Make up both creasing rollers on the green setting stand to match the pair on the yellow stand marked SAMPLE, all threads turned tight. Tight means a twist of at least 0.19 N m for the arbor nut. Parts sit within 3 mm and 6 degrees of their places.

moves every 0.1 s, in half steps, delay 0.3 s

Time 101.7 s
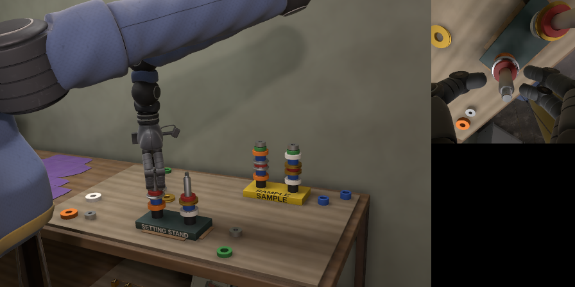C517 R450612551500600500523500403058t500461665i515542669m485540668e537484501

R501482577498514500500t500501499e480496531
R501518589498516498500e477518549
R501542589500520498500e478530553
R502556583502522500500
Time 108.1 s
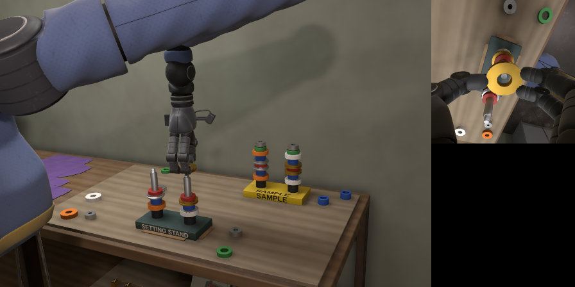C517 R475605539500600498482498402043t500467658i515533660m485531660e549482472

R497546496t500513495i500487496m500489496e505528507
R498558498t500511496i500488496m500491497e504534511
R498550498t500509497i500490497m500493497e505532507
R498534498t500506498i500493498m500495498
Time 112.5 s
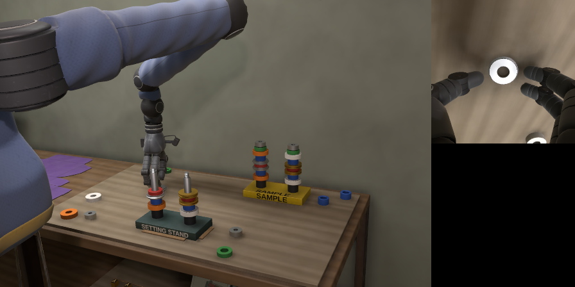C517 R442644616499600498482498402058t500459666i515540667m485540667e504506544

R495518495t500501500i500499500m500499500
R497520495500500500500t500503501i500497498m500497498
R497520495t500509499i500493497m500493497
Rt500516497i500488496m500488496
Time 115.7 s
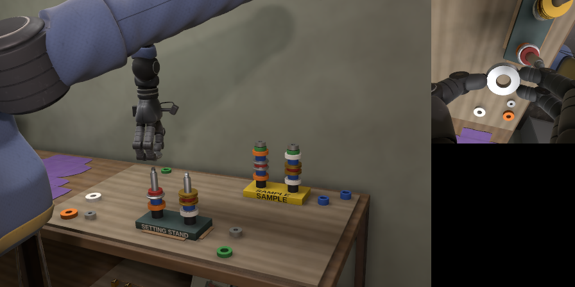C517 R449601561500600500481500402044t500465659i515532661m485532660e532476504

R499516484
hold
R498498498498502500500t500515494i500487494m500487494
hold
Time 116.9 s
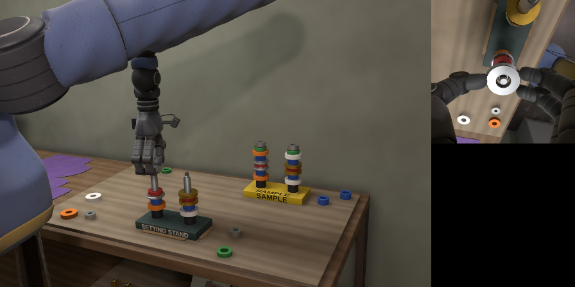C517 R450611550499600498480498402044t500465659i515532660m485531660e536483501

R498534498t500499500i500501500m500501500e505528503
R497516496t500498500i500502500m500502500e504516499
R496504499t500497501i500503501m500503501e504510497
Rt500497504i500504503m500504503
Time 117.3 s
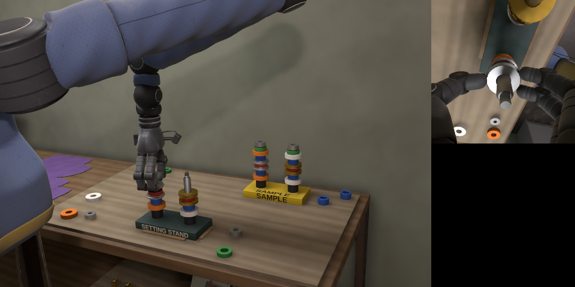C517 R450622550499600498480498402046t500464659i515533661m485532660e536489505

hold
R498498498t500500501i500502502m500502502
Rt500502499
R498492498
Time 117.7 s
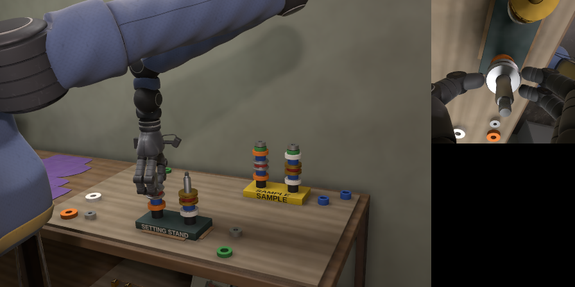C517 R450622550499600498480498402054t500460663i515537663m485537663e536490505

R498468498t500500501
R498440498
R496414499
R498402500t500503496i500495496m500495496e501440465
R511418502t500505496e504448460
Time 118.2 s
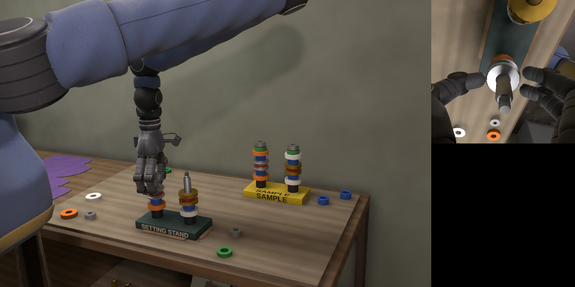C517 R450618550499600499480499402053t500462662i515538664m485537664e536486503

R527442505i500495497m500495497
R560458513
R589460519i500498500
R601466517t500501500m500499500e534498422
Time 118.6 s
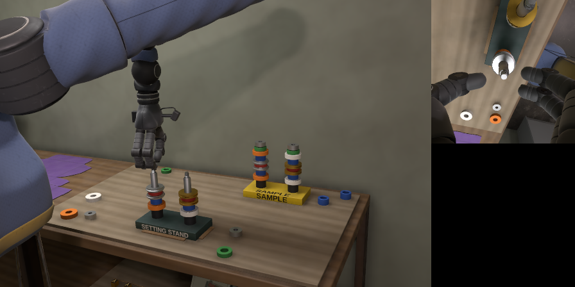C517 R452601550499600499480499402046t500465659i515533660m485533660e537476495

R604468518t500497502e527498429
R604472520t500502499i500497499m500497499e524502436
R606476520t500502499i500499500m500500501e521506443
R606480522t500502499i500501500e519508451
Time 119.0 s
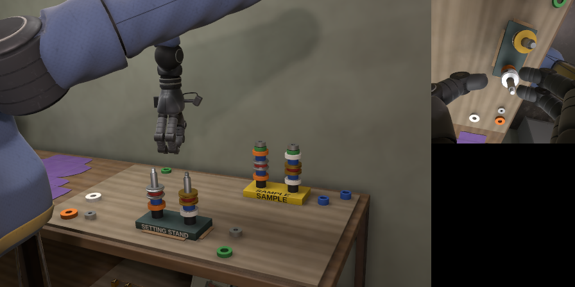C517 R472593554499600498480498402042t500466659i515531660m485531660e544475479

R606484520m500501500e516510458
R606488520502500498500i500501500e513510465
R608492521e511512471
R608496519501500496500e508512480
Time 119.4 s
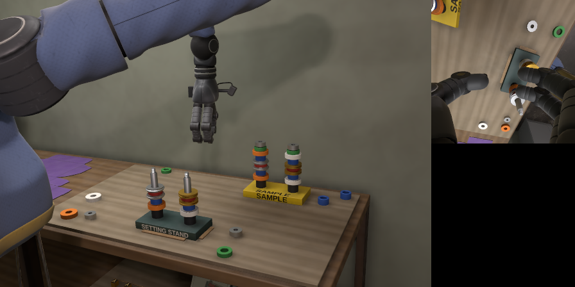C517 R495588559498600498480498402041t500467658i515530660m485531660e548476468

R608502519e506512489
R606506520e505512495
R606514520e505516503
R604520520e504518509
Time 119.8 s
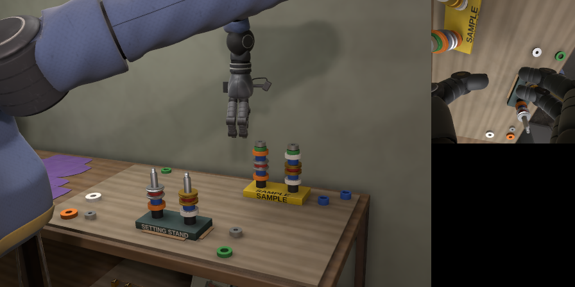C517 R520587564498600499480498402041t500467659i515531660m485531660e550478463

R602528519e503520514
R599540517e502524520
R595550518e501530526
R587562517e502536530
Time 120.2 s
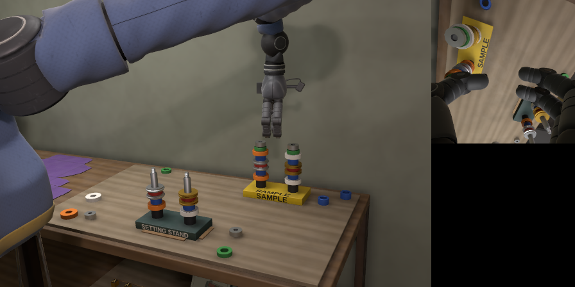C517 R544591569498600499480498402041t500467659i515531660m485531660e551481464

R576572515e501540535
R564584512e501546535
R551594508e501554535
R536600507e500558533
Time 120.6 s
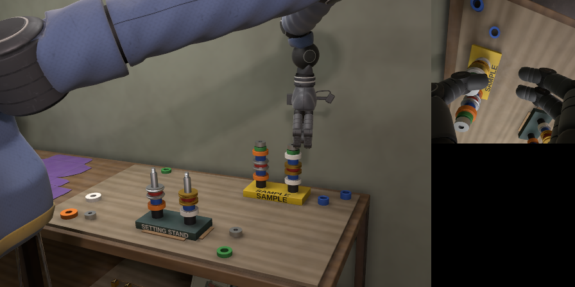C517 R564603573498600498480498402041t500467659i515531660m485531660e551487470

R524602506504500497500
R511588502e505570515
R502570500e507572505
R498538498e504548501
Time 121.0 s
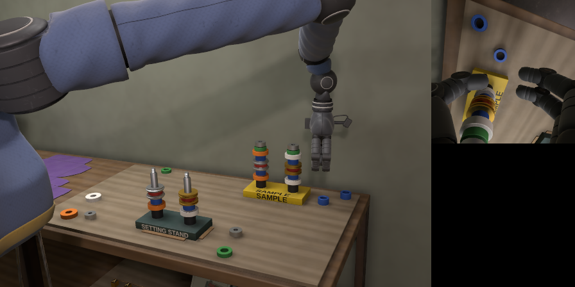C517 R575625575499600498480498402041t500467659i515531660m485531660e551498477

Re501524504
hold
hold
hold
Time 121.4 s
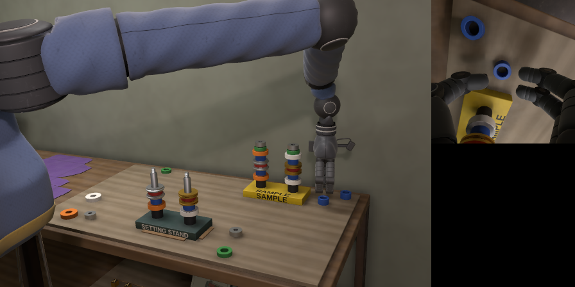C517 R577638575499600500480499402041t500467659i515531660m485531660e552507477

hold
hold
R498496500
hold
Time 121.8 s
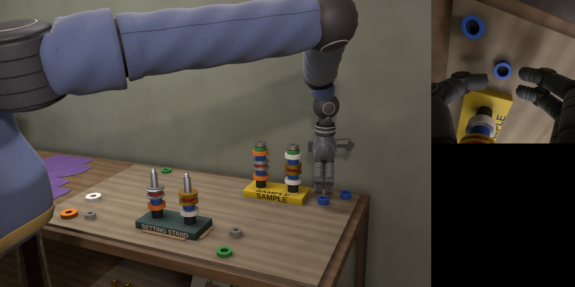C517 R577638575499600500480500402041t500467659i515531660m485531660e552507477

hold
R496496499
hold
R496510499500500498500
R496532501
R496544501t500506500i500492500m500492500
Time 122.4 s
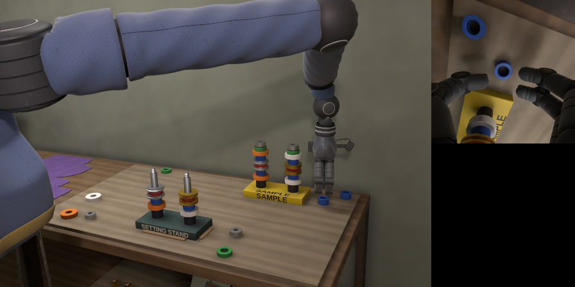C517 R577637576499600500480500402041t500467659i515531660m485531660e552507477

R498542500i500490500m500490500
R498528498t500508500i500493500m500493500
R497510496t500503499i500499499m500499499
Rt500507497i500497498m500497498e502520500
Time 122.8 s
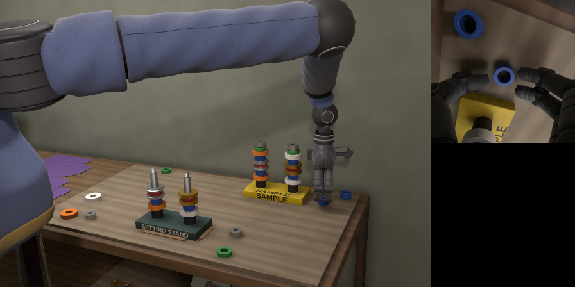C517 R576646576500600499480499402031t500472658i515525660m485525660e551512480

R498496498t500511494i500492496m500492496
Ri500491496m500491496
Rt500511496i500488496m500489496
hold
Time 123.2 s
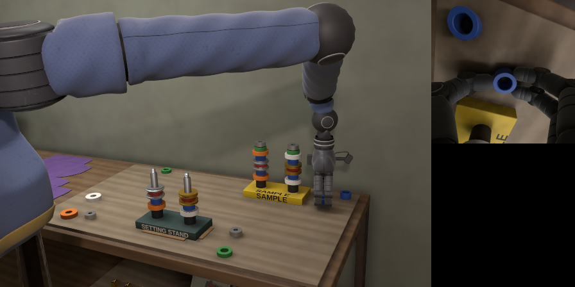C517 R576648576500600500480500402024t500477657i515523659m485523659e552515479

R496494499t500511495
R498490498i500489495
R498476498
R496456499
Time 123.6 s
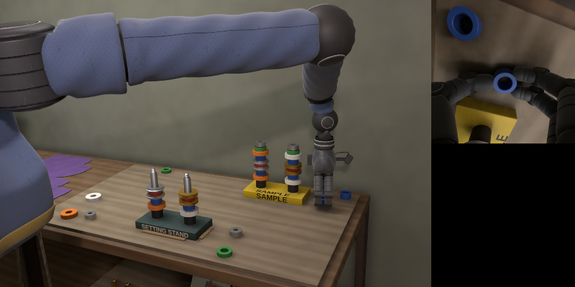C517 R576648576500600500480500402024t500477658i515523660m485522660e552514479

R491430498
R487404496
R480390494t500510496i500490495m500491496e502452479
R469388490500500500500e501446475
